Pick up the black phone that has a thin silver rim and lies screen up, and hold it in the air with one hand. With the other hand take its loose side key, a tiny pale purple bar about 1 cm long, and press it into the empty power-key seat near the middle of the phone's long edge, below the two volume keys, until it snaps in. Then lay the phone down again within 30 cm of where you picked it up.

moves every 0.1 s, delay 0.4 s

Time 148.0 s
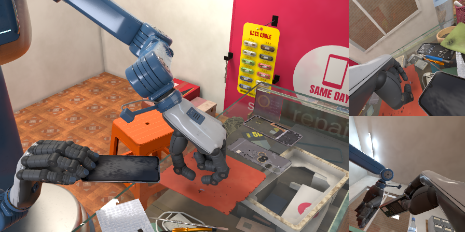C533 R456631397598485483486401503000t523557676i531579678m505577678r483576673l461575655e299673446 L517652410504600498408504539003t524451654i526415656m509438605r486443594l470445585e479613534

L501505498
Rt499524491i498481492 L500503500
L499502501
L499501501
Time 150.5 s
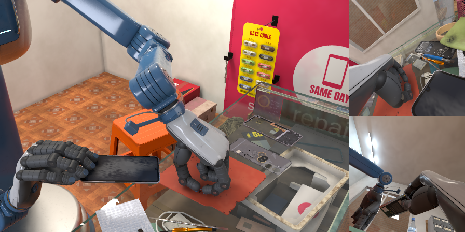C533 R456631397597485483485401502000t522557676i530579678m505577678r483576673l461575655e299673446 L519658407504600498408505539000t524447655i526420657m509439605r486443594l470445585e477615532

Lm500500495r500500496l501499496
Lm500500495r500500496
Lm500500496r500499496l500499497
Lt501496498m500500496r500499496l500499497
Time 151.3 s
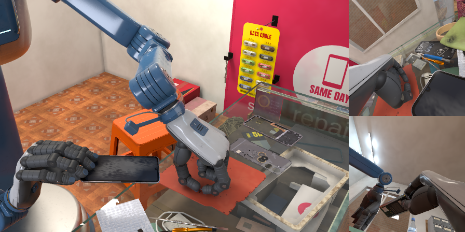C533 R455631397597485483485401502000t522557676i530579678m505577678r483576673l461575655e299673446 L519658407504600498408505539000t524447654i526421657m509439596r486443587l470443578e477615532

Rt497522491m501491496r500498499 L499497501
L499495501
L499493501
L499491501
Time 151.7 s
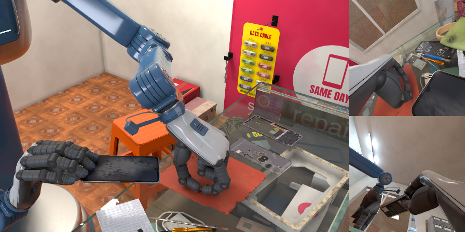C533 R455631397597485483485401502000t522557676i530579678m505577678r483576673l461575655e299673446 L519658407504600498408505539000t524447654i526421657m509438592r486442582l469441575e477615532

L499492501
hold
hold
hold
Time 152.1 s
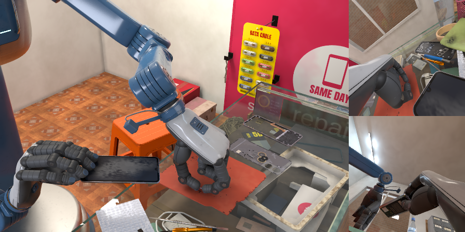C533 R456631397597485483485401502000t522556676i530579678m505577678r482576672l461575655e299673446 L519656407504600498408505539000t525447654i526421657m509436592r486440581l469441574e478614532

hold
L499489505498499500500
R500498501 L498479509495497500500
R501494504497499499500 L498469513492496500500
R503489507493498499500 L497463516490495501500e507499519
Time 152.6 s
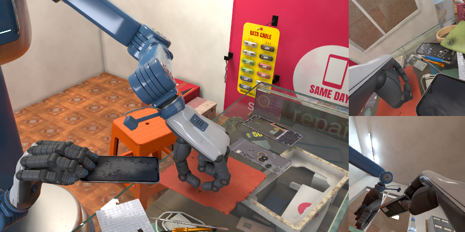C533 R455631397597485483485401502000t522556676i530579678m505577678r482576672l461575655e299673446 L519655407504600498408505539000t525447654i526421657m509436592r486440581l469441574e478614532

R506483509490498498500 L498458518489495501500e508497520
R508479510487497498500i499480492 L498459519490495501500e507498519
R509478511486496498500 L498460519490495501500e506498516
R509478510486495498500 L498459518490495502500e505498515
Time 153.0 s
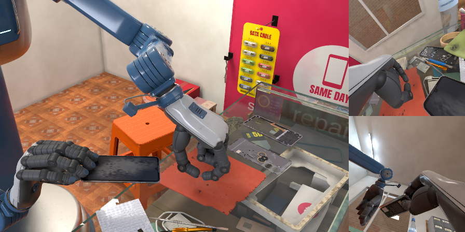C533 R456630398597484484485401504000t522556676i530579678m505577678r482576672l461575655e299672445 L518647410505599491407508536000t525447654i526421657m509436592r486440581l469441574e479615536

R510478510485495498500 L498459517490495502500e504498513
R511477508485496498500 L498459518489495501500e503499513
R513477508486496499500 L497459518489494501500e502500512
R514476507486495499500 L497459518488494501500e502500510
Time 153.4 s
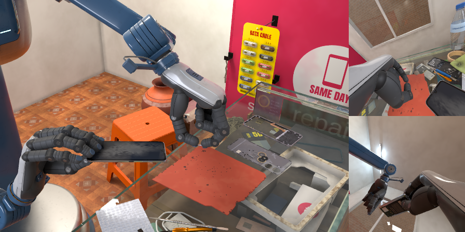C533 R459623402598480490482403519000t522556676i530578678m505577678r482576673l461575655e302670436 L517631416506597477405512528000t525447654i526421657m509436592r486440581l469441574e482614546

R514477506485495499500 L498461516488494501500e502500509
R514477505485496498500 L498463515488494501500
R514476504486496498500 L498464513487494501500
R514477504486496498500 L498467512487494501500
